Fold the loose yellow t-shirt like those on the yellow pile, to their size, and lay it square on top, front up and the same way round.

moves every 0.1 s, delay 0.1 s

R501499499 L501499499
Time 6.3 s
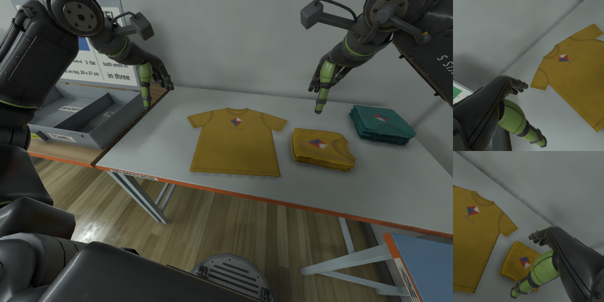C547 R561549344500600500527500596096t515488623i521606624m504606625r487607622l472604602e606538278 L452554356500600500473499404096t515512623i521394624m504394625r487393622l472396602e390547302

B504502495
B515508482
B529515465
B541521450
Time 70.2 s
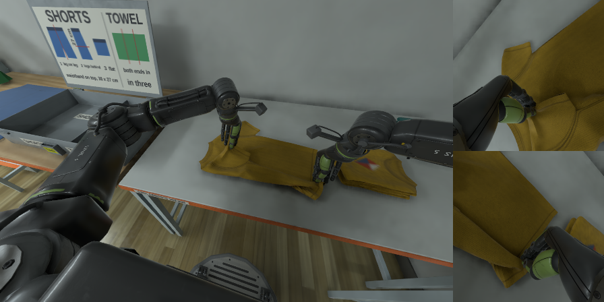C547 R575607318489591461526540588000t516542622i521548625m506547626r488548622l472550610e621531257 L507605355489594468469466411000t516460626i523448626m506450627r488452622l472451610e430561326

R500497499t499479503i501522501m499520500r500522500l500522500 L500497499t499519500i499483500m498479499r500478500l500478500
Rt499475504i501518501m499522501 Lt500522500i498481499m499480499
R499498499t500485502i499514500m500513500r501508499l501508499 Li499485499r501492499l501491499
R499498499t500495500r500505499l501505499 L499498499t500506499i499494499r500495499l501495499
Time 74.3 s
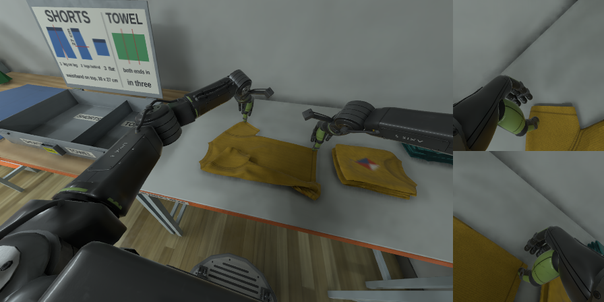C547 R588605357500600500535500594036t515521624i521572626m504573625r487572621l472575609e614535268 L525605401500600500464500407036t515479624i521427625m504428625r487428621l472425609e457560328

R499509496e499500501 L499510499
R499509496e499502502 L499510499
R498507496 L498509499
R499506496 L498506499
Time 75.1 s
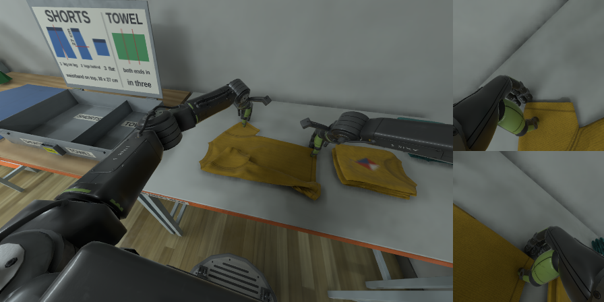C547 R588611355500600500535500594036t515521624i521572626m504573625r487572621l472575609e615536268 L525612401500600500464500407036t515479624i521427625m504428625r487428621l472425609e457564327

hold
R499500499
hold
R499501499 L500499499
R499502499 L500501499
Le501497500
L499500499
R500502499
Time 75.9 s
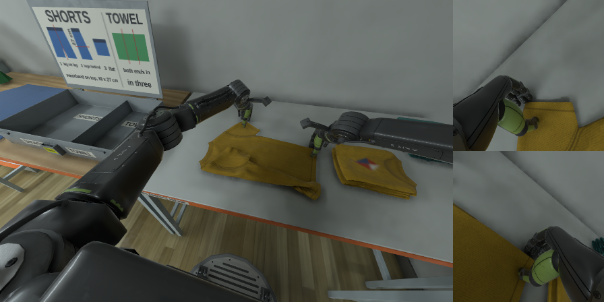C547 R588611355500600500535500594036t515521624i521572626m504573625r487572621l472575609e615537269 L525613401500600500464500407036t515479624i521427625m504428625r487428621l472425609e457564328

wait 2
L499500499
L500501499
L500501499
hold
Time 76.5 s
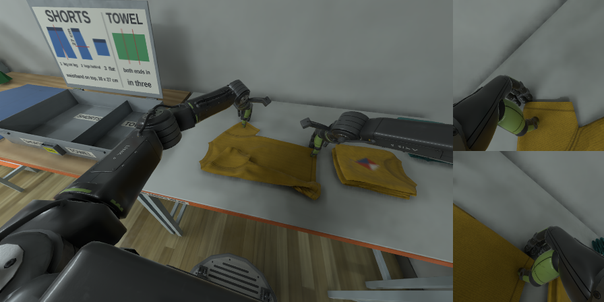C547 R588611355500600500535500594036t515521624i521572626m504573625r487572621l472575609e615537269 L525613401500600500464500407036t515479624i521427625m504428625r487428621l472425609e457563328

hold
Rt500505500i500494500m500495500r500495500l500495500 L499501499t500496500i500505500m500505500r500505500l500505500
hold
Rt500505500i500494500m500495500l500495500 Li500506500m500505500l500505500
Rt500505500i500494500m500495500r500495500l500495500 Lt500497500i500506500m500505500r500504500l500505500
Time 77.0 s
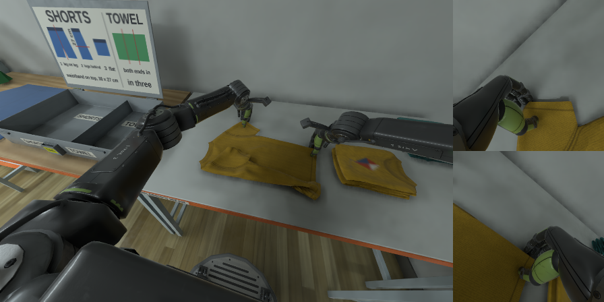C547 R588611355500600500535500594029t515524624i521567626m504569625r487568621l472571609e615537269 L525613401500600500464500407030t515476624i521432626m504432625r487432621l472430609e457563328

Ri500494500m500495500l500495500 Lt500497500i500506500m500505500r500504500l500505500
Rt500505500i500494500m500495500r500495500l500495500 Lt500497500i500506500m500505500r500504500l500505500
Rt500505500i500494500m500495500r500495500l500495500 Lt500496500i500506500m500505500r500504500l501506500
Rt500505500i500494500m500495500r500495500l500495500 Lt500496500i500506500m500505500r500504500l501506500
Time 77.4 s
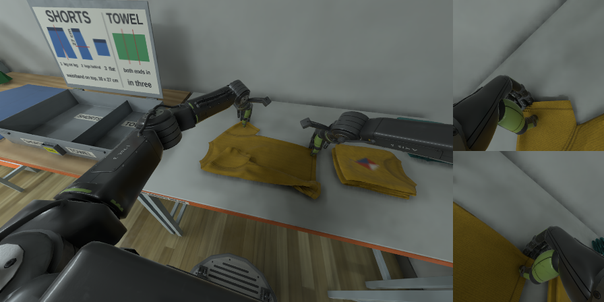C547 R588611355500600500535500594020t515527625i521560626m504563625r487563621l472565609e615537269 L525613401500600500464500407021t515475624i521438626m504437625r487436621l472435609e457563328

Rt500505500i500494500m500495500r500495500l500495500 Lt501496500i500506500m500505500r500504500l500506500
Rt500506500i500493500m500494500r500495500l500495500 Lt501495500i500506500m500505500r500505500l500505500
R499502499t500506500i500493500m500494500r500495500l500495500 Lt500495500i500506500m500505500r500505500l500505500
Rt500507499i500492498m500494499r500495500l500495500 Lt500495500i500507499m500505500r500505500l500505500
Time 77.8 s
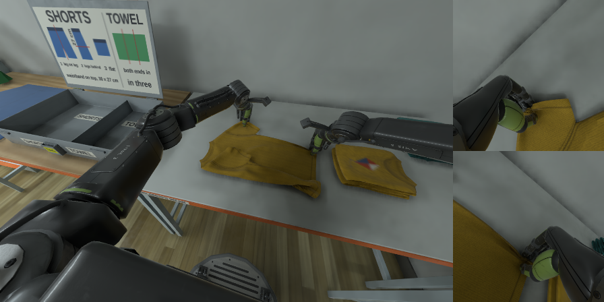C547 R588611355500600500535500594009t515531625i521554627m504557626r487557622l472559609e615537269 L525613401500600500464500407011t515471624i521445626m504443625r487441621l472442609e457563328

Rt500507499m500494499r500495500l501495500 Lt500495500i500507498m500505500r500505500l500506500
R500502499t501507500m500494500r500495500l501495500 Lt500495500m500505500r500505500l500506500
Rt501501500r500495500l500495500 Lt500494500m500505500r500505500
Rt501503499i500499500m500499500r500495500l500495500 Lt500493500m500505500r500505500
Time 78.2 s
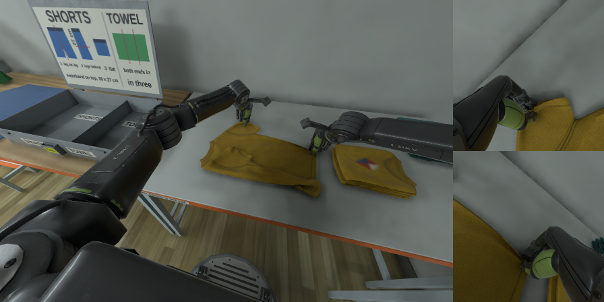C547 R588611355500600500535500594000t515535625i521550625m504551626r487551622l473553609e615537269 L525613401500600500464500407002t515468625i521452625m504449626r487448622l472449610e457563328

Rt502517494i499491496m500496497l500497500 Lt501491498m500503499r500505500
Rt503529488i498485493m501493495 Lt502478492i499510496m501506496
Rt505537482i498480490m501490494 Lt504466485i498517493m501510495
Rm501490495 Lt505464482i498519491m501511494
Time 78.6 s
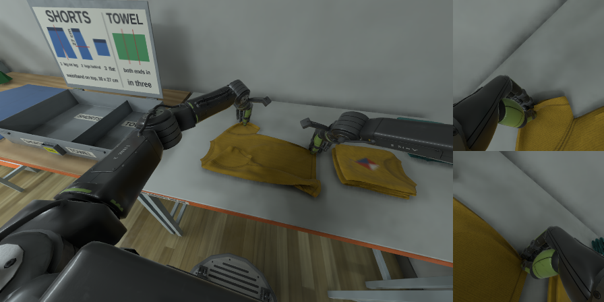C547 R588611355500600500535500594000t515537624i524549625m504550625r487547622l472549609e615537269 L525613401500600500464500407000t515464625i521450625m504451626r487453622l472451609e457563328

Rt505534483i495482492 Lt505465483
Lt505464482i497520490
Ri498480490
R500500499i498481491 L499500499t505465483m500511494
